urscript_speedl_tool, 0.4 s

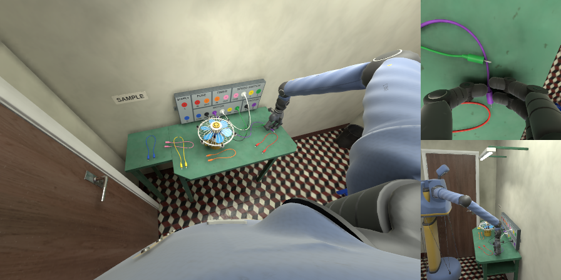R 482 847 753, 2 100 -4, 92 -1 39, 5, tips 0 -18 159, 15 5 160, -15 14 160. Base. Head -12 53. Camera 850, 0 80 60, 100 0 0

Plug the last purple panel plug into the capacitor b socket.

speedl(in_tool([0.000, 0.000, 0.000, 0.00, 0.00, 0.00]), a=5)
rq_move(255)
set_thumb([0.000, 0.018, -0.010])
set_index([0.000, -0.017, -0.007])
set_middle([0.000, -0.013, -0.006])
set_base([0.000, 0.000, 0.000])
set_head([0.00, 0.00])
